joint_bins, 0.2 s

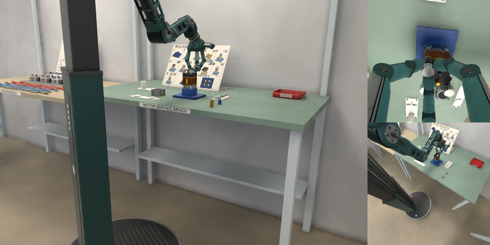R joints -37 30 78 -19 -73 -150, 516 290 1001, 0 0 -100, -99 -13 0, 20, tips 0 -19 152, 15 9 152, -16 9 152. Torso joints 826. Base. Camera -300 -1184 1166, 43 86 -26, 89 -45 0

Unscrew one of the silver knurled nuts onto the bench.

119 144 100 85 93 216 34 128 128 128 128 128 128 128 128 128 128 128 128 128
